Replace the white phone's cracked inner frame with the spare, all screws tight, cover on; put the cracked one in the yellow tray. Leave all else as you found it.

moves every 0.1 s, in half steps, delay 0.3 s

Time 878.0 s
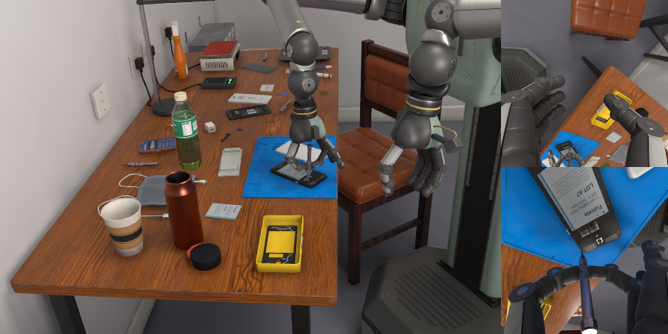C530 R525674552501599490599501517005t500487629i523581644m500510631r477581644e512576627 L563636465484598493411483459053t500536645i523466646m500466646r477466646e641552442

R500502500500620500500e499510474
R498504499500620500500e505486461
R497504501500620500500e510466455
R497502501501620498500e513460454
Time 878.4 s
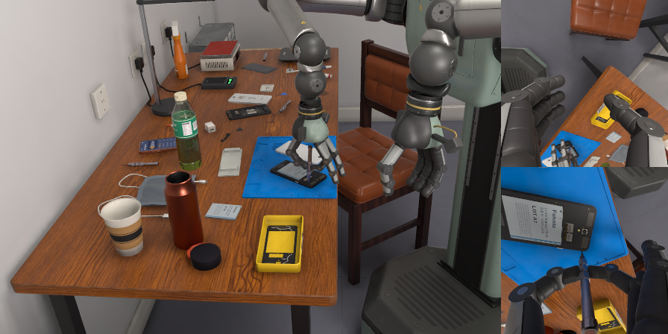C530 R524674552493599492575500433005t500487629i523581644m500510631r477581644e512578623 L563636465484598493411483459053t500536645i523466646m500466646r477466646e641552442

R496502502501620498500e510478464
R498502503500622500500e508482470
R499502506500620500500e506496474
R499502506500612500500
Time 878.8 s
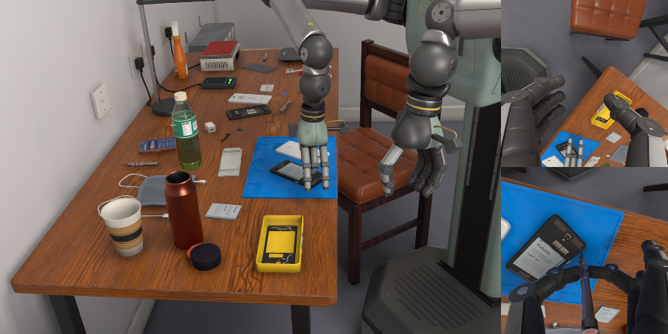C530 R523674551490600501484500401005t500487629i523581644m500510631r477581644e514571614 L563636464484598493411483458053t500536645i523466646m500466646r477466646e641552442

R500502504500574500500
R500502504500532500500
R502502504
hold
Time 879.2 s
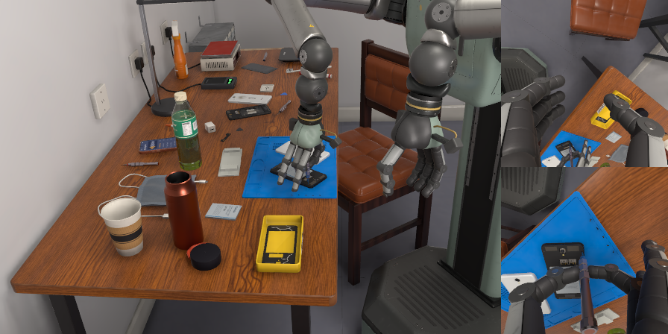C530 R523674552494600507421500439005t500487629i523581644m500510631r477581644e514572612 L563636464484598493411483459053t500536645i523466646m500466646r477466646e641552442

hold
R502496504e503494495
R502488504500494500500
R502486501500454500500
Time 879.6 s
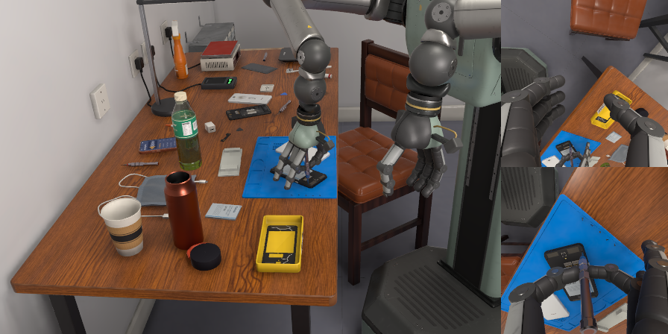C530 R523674552494600507419499442005t500487629i523581644m500510631r477581644e514572612 L563636464484598493411483459053t500536645i523466646m500466646r477466646e641552442

R503492499500410500500e504480505
R504498500500388500500e505478508
R504498500500382500500
R505498503498382499500e502482520
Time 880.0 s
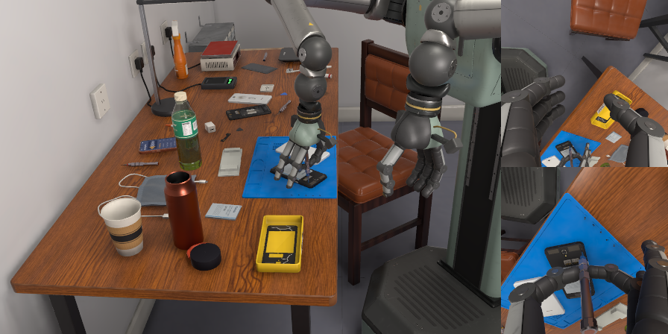C530 R523672552492600506435500424005t500487629i523581644m500510631r477581644e515568612 L563636464484598493411483458053t500536645i523466646m500466646r477466646e641552442

R504498505498382499500
R504498505500382500500
R504500505500380500500e502486520
R504500505500380500500
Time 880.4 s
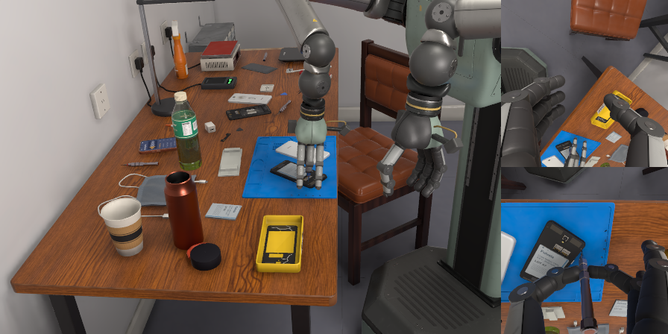C530 R524672551490600498517500401005t500487629i523581644m500510631r477581644e515564616 L563635464484598493411483459053t500536645i523466646m500466646r477466646e641552442

R504498505498382499500e503486518
R503498507498382499500
R501498505499382502500e506484506
R500498504499382502500
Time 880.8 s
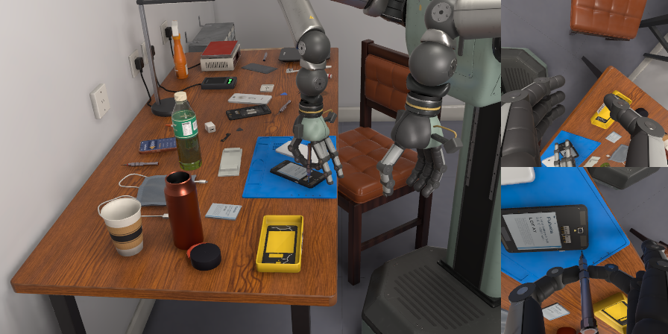C530 R525672552497600491592500461005t500487629i523581644m500510631r477581644e516561620 L563636464484598493411483459053t500536645i523466646m500466646r477466646e641552442

R500498504500382500500e509482489
R497498505500380500500
R497498505500380500500e512478472
R497498505498382499500e508490470
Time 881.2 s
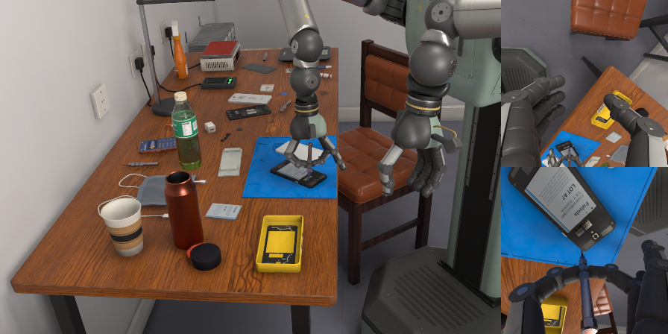C530 R525672553504600491588500547005t500487629i523581644m500510631r477581644e518557621 L563636465484598493411483458053t500536645i523466646m500466646r477466646e641552442

R498500503498386499500e497510482
R498500503500384500500e491526483
R497498501499384502500e491528483
R497498501499382502500e500510477
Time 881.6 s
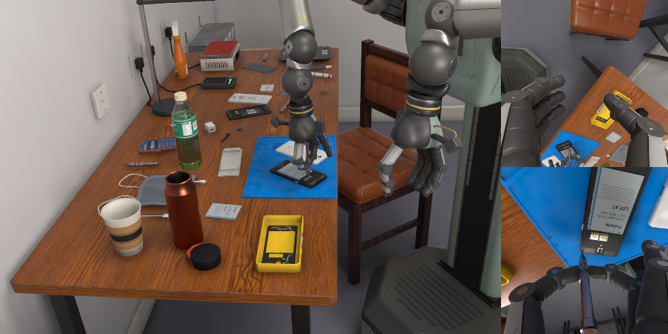C530 R524672553510599498520500598005t500487629i523581644m500510631r477581644e519555616 L563636464484598493411483459053t500536645i523466646m500466646r477466646e641552442

R497498501500380500500e502506473
R498498499500380500500
R499500497500380500500
R498498499500382500500
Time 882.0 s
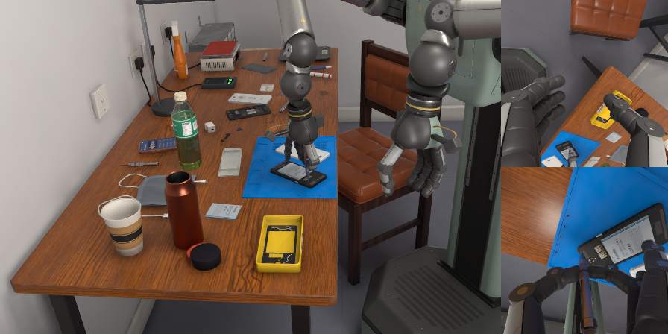C530 R523672554508600505446500584005t500487629i523581644m500510631r477581644e518558612 L563636465484598493411483459053t500536645i523466646m500466646r477466646e641552442

R501498498500386500500
R502498501500422500500
R501498503498470499500
R499498502498494499500
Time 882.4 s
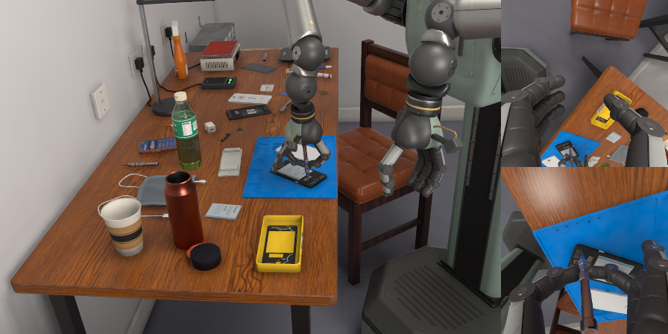C530 R523672553501600510401500511005t500487629i523581644m500510631r477581644e522553604 L563636464484598493411483458053t500536645i523466646m500466646r477466646e641552442

hold
hold
R502506501
R503516502
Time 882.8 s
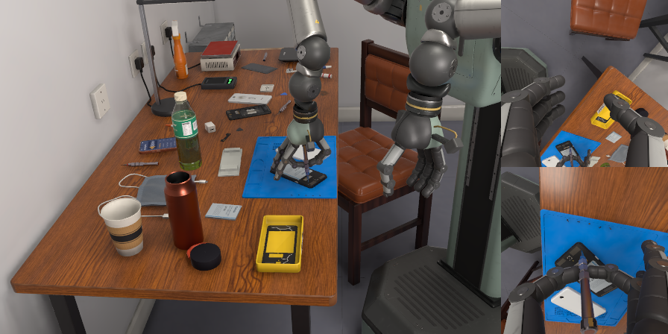C530 R523672553499600510401500486005t500487629i523581644m500510631r477581644e523552604 L563636465484598493411483459053t500536645i523466646m500466646r477466646e641552442

hold
R501504503500502500500
R501504505500536500500
R501502505500582500500
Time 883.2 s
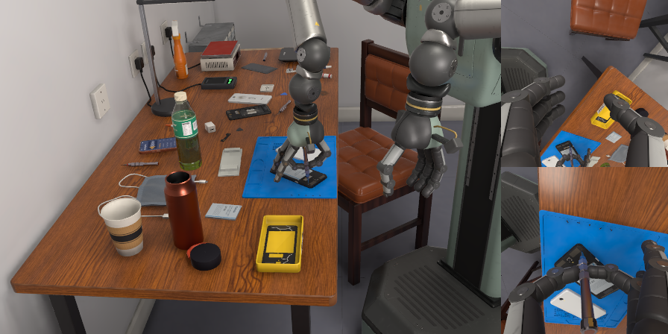C530 R523674552499600509401500486005t500487629i523581644m500510631r477581644e523553603 L563636464484598493411483458053t500536645i523466646m500466646r477466646e641552442

R501504505500606500500e471546534
R503504507500610500500
R505502508500610500500
R505504508500612500500
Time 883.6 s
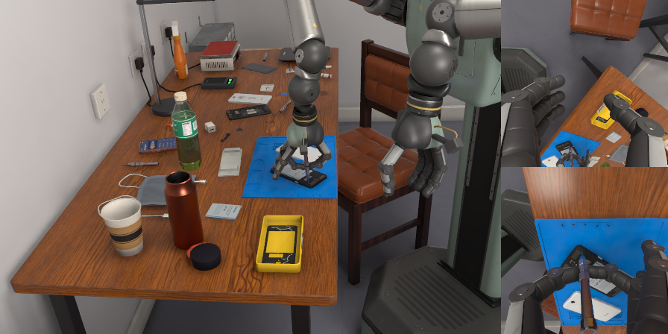C530 R523674553502600509403500525005t500487629i523581644m500510631r477581644e519558607 L563636464484598493411483458053t500536645i523466646m500466646r477466646e641552442

R506504506500612500500
R504504505500614500500
R505504503501614498500
R505504503501612498500
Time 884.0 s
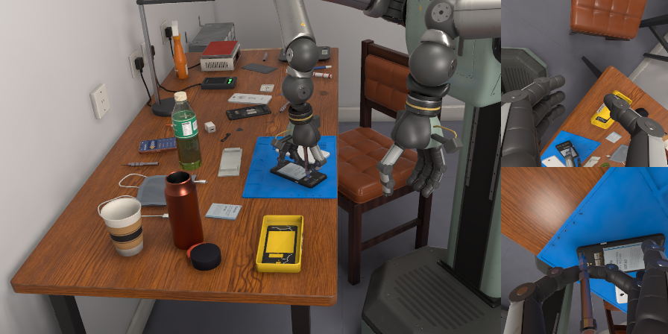C530 R524674553509600503461501592005t500487629i523581644m500510631r477581644e515566616 L563636464484598493411483458053t500536645i523466646m500466646r477466646e641552442

R506504501500610500500
R506504501500612500500e494524526
R506504501501612498500
R504504500501610498500e498510508
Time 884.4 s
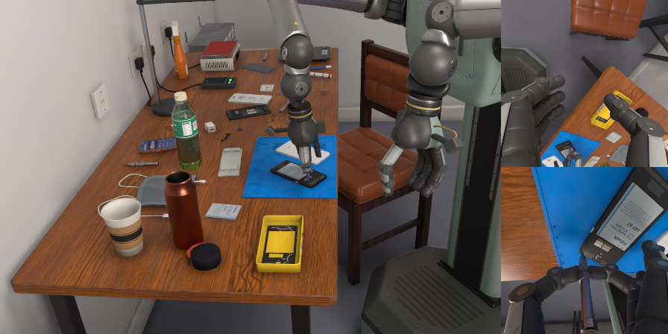C530 R524674553509600496533501594005t500487629i523581644m500510631r477581644e512573624 L563636465484598493411483459053t500536645i523466646m500466646r477466646e641552442

R504504500500574500500
R502504501500532500500
hold
hold
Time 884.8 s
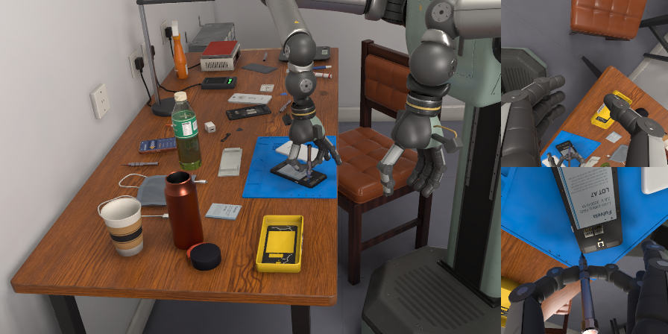C530 R525674553503599490592501540005t500487629i523581644m500510631r477581644e512574627 L563635465484598493411483458053t500536645i523466646m500466646r477466646e641552442

R502494504
R502486504
hold
R501494503
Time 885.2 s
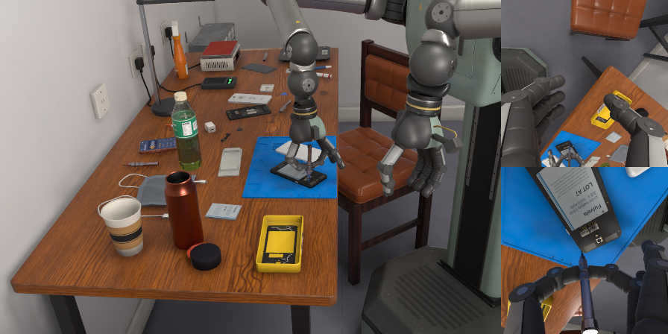C530 R525674553503599491593500537005t500487629i523581644m500510631r477581644e512574627 L563636464484598493411483459053t500536645i523466646m500466646r477466646e641552442

hold
hold
R501508503
R501516503
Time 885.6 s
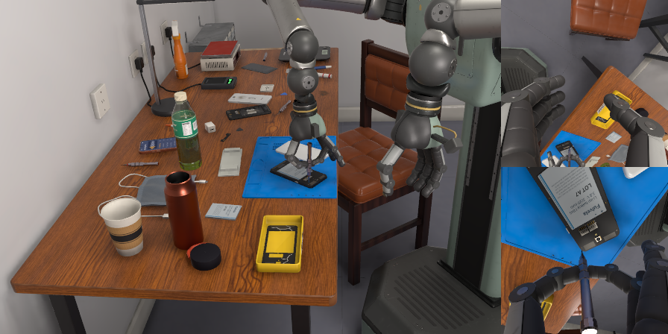C530 R525672553504599490593500537005t500487629i523581644m500510631r477581644e512573627 L563635465484598493411483459053t500536645i523466646m500466646r477466646e641552442

R501512503
R499504502498508499500
R500504500500546500500
R501504498500586500500e499512495
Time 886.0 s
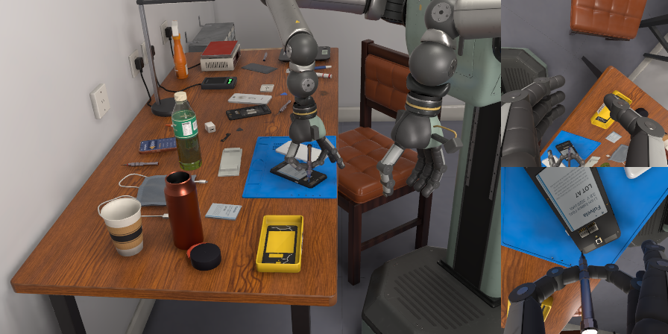C530 R525674553504599490593500537005t500487629i523581644m500510631r477581644e512575627 L563635465484598493411483459053t500536645i523466646m500466646r477466646e641552442

R501504498500606500500
R501504498500612500500
R501504498500612500500
R499504497500612500500e502492469
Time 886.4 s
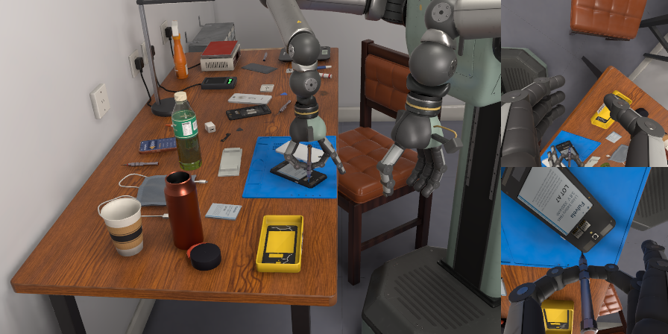C530 R525674552497599490597500475005t500487629i523581644m500510631r477581644e512577627 L563636465484598493411483458053t500536645i523466646m500466646r477466646e641552442

R498504499502610501500e505480461
R497504501502610501500e507472460
R497504501500612500500e507486460
R496504502500612500500e508482463
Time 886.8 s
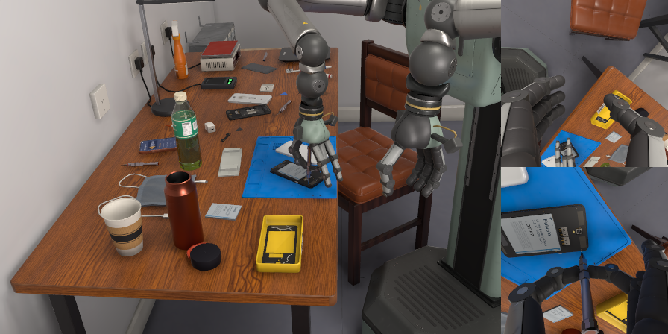C530 R524674552491599494556500417005t500487629i523581644m500510631r477581644e512576621 L563636465484598493411483459053t500536645i523466646m500466646r477466646e641552442

R498504503500612500500e511476462
R495504504500612500500e510484467
R497502505500612500500
R497502505500604500500e498516492
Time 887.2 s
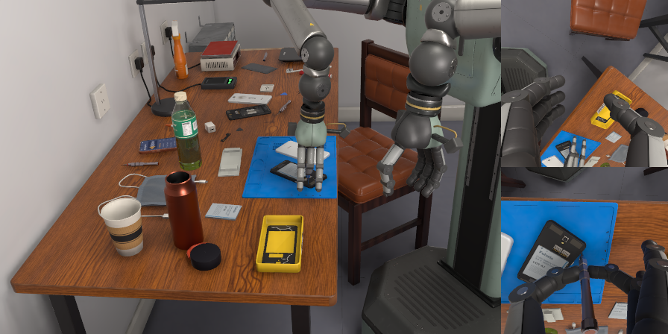C530 R523674552490599502477500403005t500487629i523581644m500510631r477581644e514570613 L563635464484598493411483459053t500536645i523466646m500466646r477466646e641552442

R500504504500566500500
hold
hold
hold
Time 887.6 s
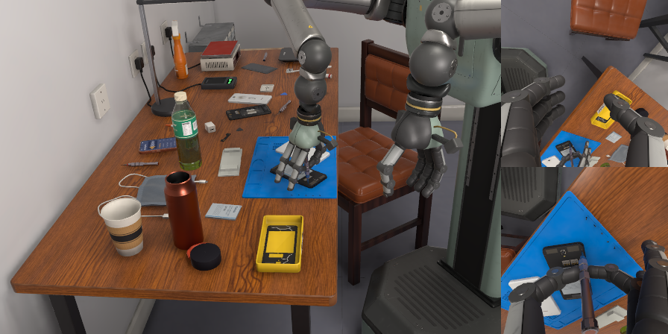C530 R523674552494599508419500441005t500487629i523581644m500510631r477581644e514571611 L563636464484598493411483459053t500536645i523466646m500466646r477466646e641552442

R501494503
R500486504e504480500
hold
R502494501
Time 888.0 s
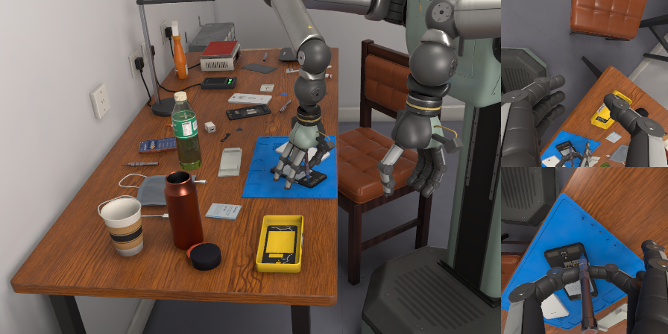C530 R523673552494599508419500441005t500487629i523581644m500510631r477581644e514571611 L563636464484598493411483459053t500536645i523466646m500466646r477466646e641552442

R502498501
hold
hold
hold
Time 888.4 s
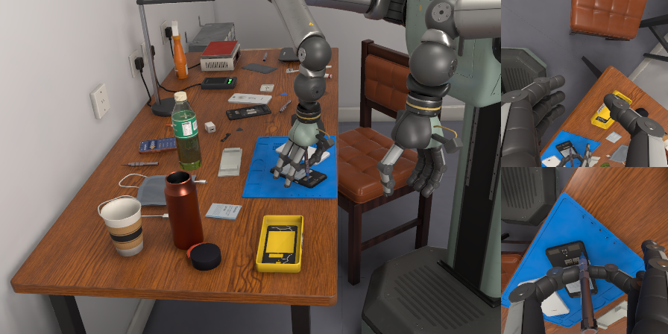C530 R523672552494599508419500441005t500487629i523581644m500510631r477581644e515569611 L563636464484598493411483459053t500536645i523466646m500466646r477466646e641552442

R503498502499492502500
R504498500499452502500
R504498500500408500500e504480505
R504498500500386500500
R504498500498382499500
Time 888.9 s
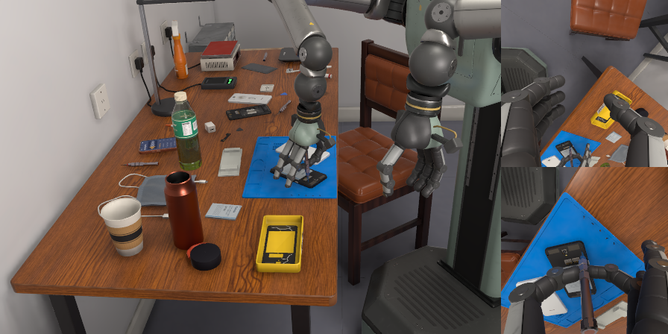C530 R523672552492599507429499429005t500487629i523581644m500510631r477581644e515568611 L563636464484598493411483458053t500536645i523466646m500466646r477466646e641552442

R505500503501382498500e501480522
R505500503500382500500
R505498503500380500500e503482523
R504498505500380500500
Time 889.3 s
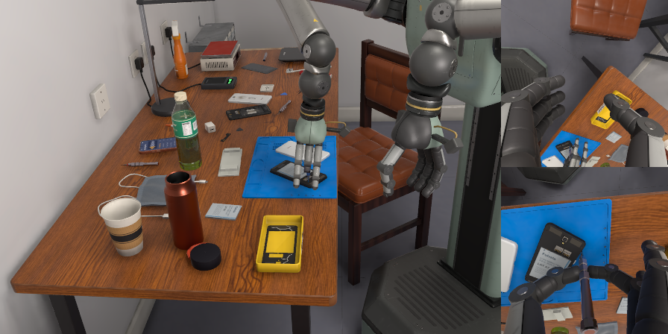C530 R524672552490599498519500402005t500487629i523581644m500510631r477581644e516564614 L563635465484598493411483459053t500536645i523466646m500466646r477466646e641552442

R502498504498382499500e503486523
R503500507498382499500
R501498505500382500500
R501498505500382500500e506484501
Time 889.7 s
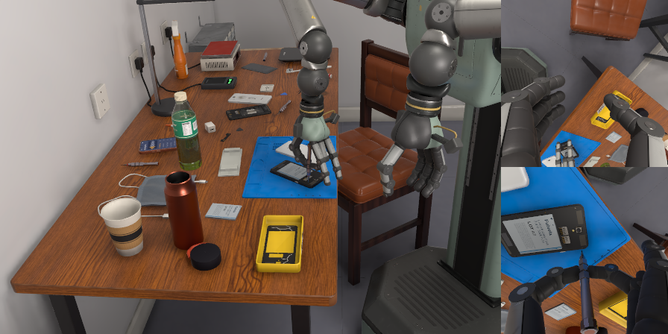C530 R525672552494599491583500444005t500487629i523581644m500510631r477581644e517560619 L563636464484598493411483458053t500536645i523466646m500466646r477466646e641552442

R500498504500382500500
R500498504500382500500
R500498504498380499500e511480478
R497498505498382499500
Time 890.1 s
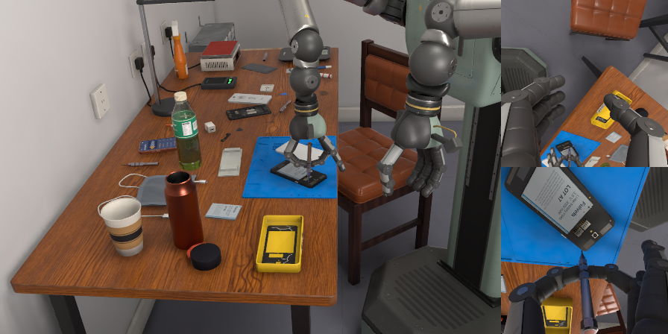C530 R525672553503599490596500528005t500487629i523581644m500510631r477581644e518556620 L563635464484598493411483458053t500536645i523466646m500466646r477466646e641552442

R497498505499384502500e504496477
R498498503499386502500e494520487
R499500502500384500500e487532490
R496500502500384500500e490528485
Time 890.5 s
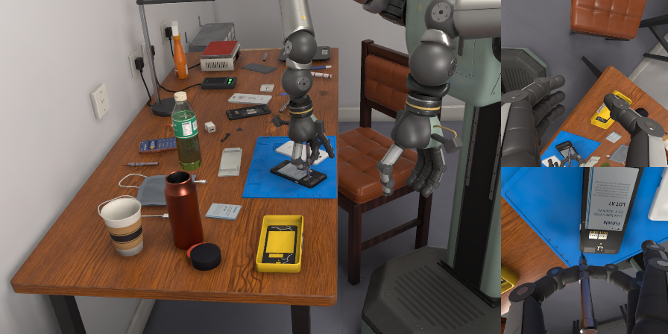C530 R524672553509600497528500596005t500487629i523581644m500510631r477581644e520553616 L563636464484598493411483459053t500536645i523466646m500466646r477466646e641552442

R497498501500382500500e495520476
R498498499500382500500
R498500499500380500500e507500469
R498498499500380500500
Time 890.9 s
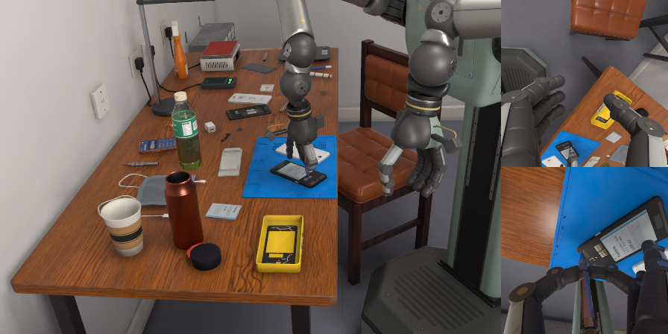C530 R523672554509600505454500589005t500487629i523581644m500510631r477581644e518558613 L563636465484598493411483459053t500536645i523466646m500466646r477466646e641552442

R500498500500382500500
R501498498500386500500
R501498498500424500500
hold
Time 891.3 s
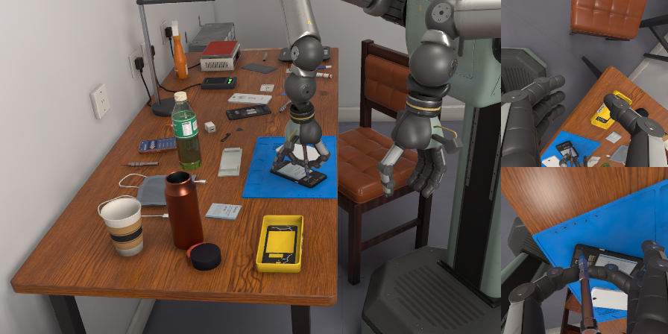C530 R523672553501599510400500509005t500487629i523581644m500510631r477581644e521556606 L563636464484598493411483459053t500536645i523466646m500466646r477466646e641552442

R500500504498496499500
hold
hold
R503508502
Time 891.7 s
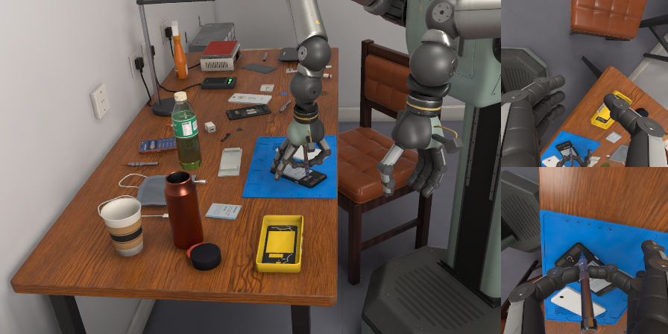C530 R523672552498599510401500486005t500487629i523581644m500510631r477581644e522553604 L563636464484598493411483459053t500536645i523466646m500466646r477466646e641552442

R503514502
R501512503
R499502502500508500500
R500502504500546500500
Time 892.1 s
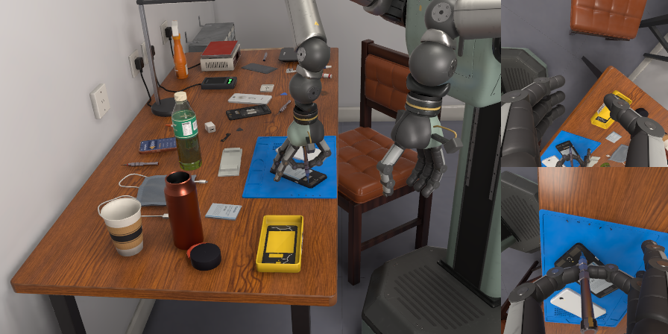C530 R523674553499600510401500487005t500487629i523581644m500510631r477581644e522554604 L563636464484598493411483459053t500536645i523466646m500466646r477466646e641552442

R501504505500586500500
R501504505500606500500
R503502507500612500500
R503504507500612500500e482530531
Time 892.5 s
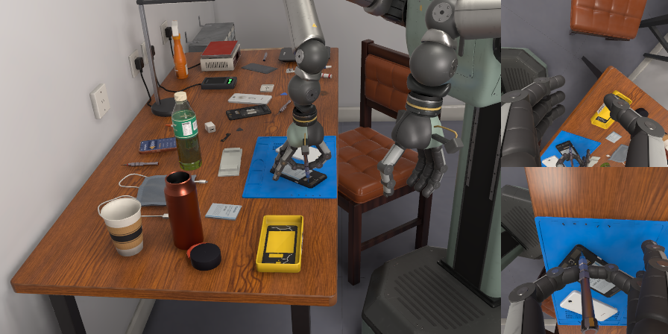C530 R523674553502600510402500518005t500487629i523581644m500510631r477581644e520557606 L563636464484598493411483458053t500536645i523466646m500466646r477466646e641552442

R504504505500612500500
R505502503500612500500
R506504506500612500500
R504504505500612500500
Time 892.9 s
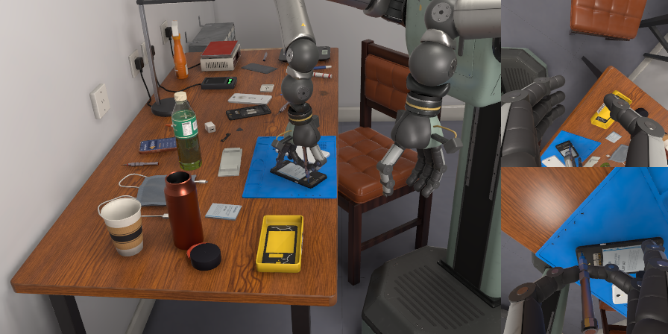C530 R524674553509600505447500585005t500487629i523581644m500510631r477581644e516563614 L563635464484598493411483459053t500536645i523466646m500466646r477466646e641552442

R505504503500610500500e492528530
R506504501503612499500
R504504500501612498500
R504504500500610500500
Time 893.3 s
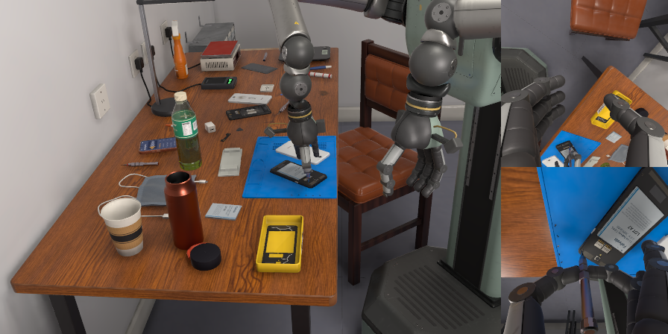C530 R524674553509600496527501596005t500487629i523581644m500510631r477581644e513570623 L563636465484598493411483459053t500536645i523466646m500466646r477466646e641552442

R504504500500604500500e497520510
R503504502500564500500
R502504501500526500500
hold
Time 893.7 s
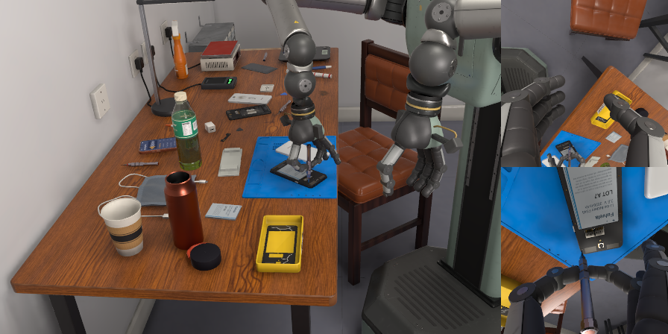C530 R525674553504599490591501542005t500487629i523581644m500510631r477581644e512574627 L563635465484598493411483459053t500536645i523466646m500466646r477466646e641552442

hold
R501494503
R501486503
hold
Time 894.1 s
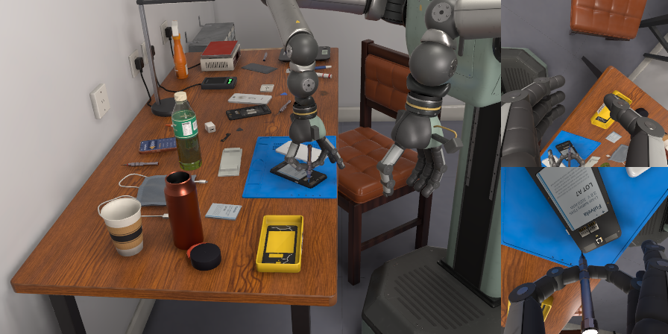C530 R525674553503599490593501537005t500487629i523581644m500510631r477581644e512575627 L563636464484598493411483459053t500536645i523466646m500466646r477466646e641552442

R503494502
hold
Rt500521483m500467467
R501500503
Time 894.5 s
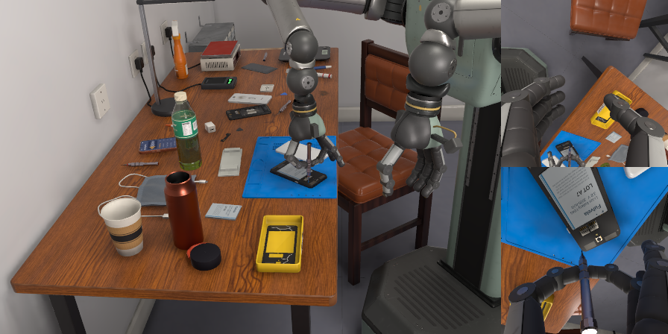C530 R525672553504599490593500537005t500487629i523581644m500510631r477581644e512574628 L563636465484598493411483459053t500536645i523466646m500466646r477466646e641552442

R501508503
R500516504
hold
R499502502500508500500
R500504500500546500500
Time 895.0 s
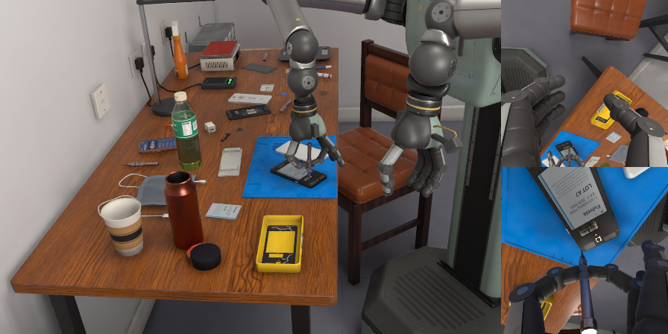C530 R525674553504599490593500537005t500487629i523581644m500510631r477581644e512575628 L563636465484598493411483459053t500536645i523466646m500466646r477466646e641552442

R501504498500586500500
R501504498500606500500e497514493
R501504498500612500500
R499504497500612500500
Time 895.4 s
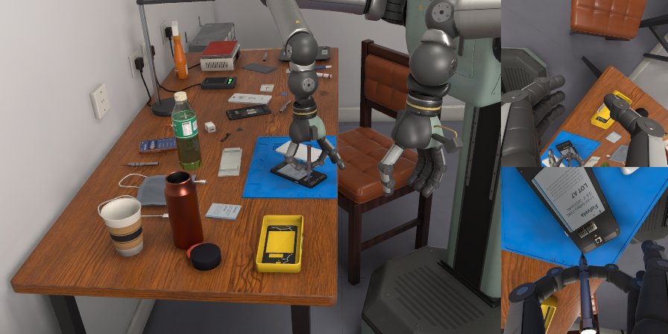C530 R525674553501599490599500515005t500487629i523581644m500510631r477581644e512577628 L563636464484598493411483458053t500536645i523466646m500466646r477466646e641552442

R498504499500610500500e502496469
R497504501502612501500e505480461
R497504501502612501500e509472454
R497502501500612500500e509476461
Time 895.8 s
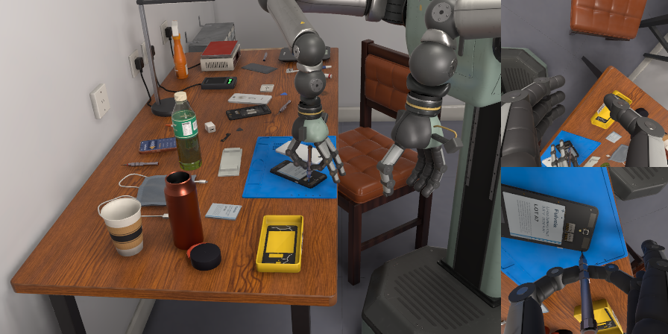C530 R524674552494599491578499438005t500487629i523581644m500510631r477581644e512577624 L563636465484598493411483458053t500536645i523466646m500466646r477466646e641552442

R496502502500612500500e509478466
R497504505500610500500e511480462
R495504504501610503500e508486467
R497502505502612501500
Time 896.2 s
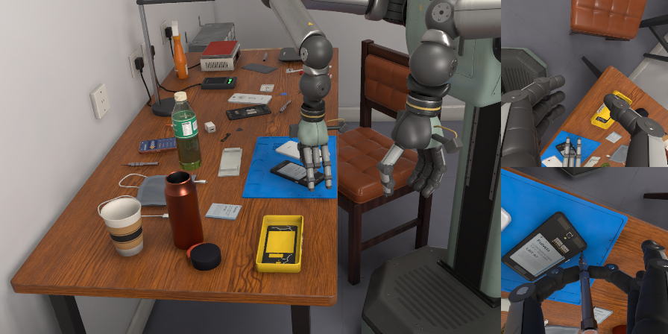C530 R524674552490599500497500400005t500487629i523581644m500510631r477581644e513572615 L563636464484598493411483458053t500536645i523466646m500466646r477466646e641552442

R497502505500604500500e498516492
R500504504500566500500
hold
hold
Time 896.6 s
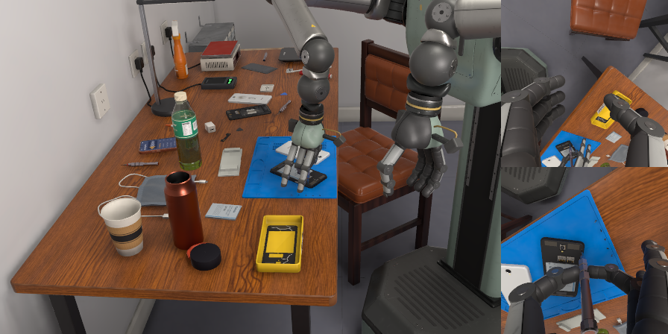C530 R523674552492599507432500427005t500487629i523581644m500510631r477581644e514571611 L563636464484598493411483458053t500536645i523466646m500466646r477466646e641552442

hold
hold
R500494504e502490501
R500486504e504482500
